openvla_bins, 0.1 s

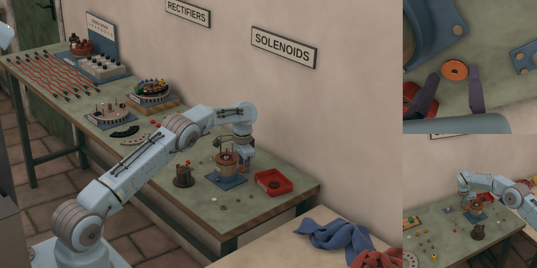R 145 101 2015, 1 88 47, -30 -45 84, 48. Camera 1080, -1 -88 -48

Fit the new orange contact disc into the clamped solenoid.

128 129 128 128 128 128 170
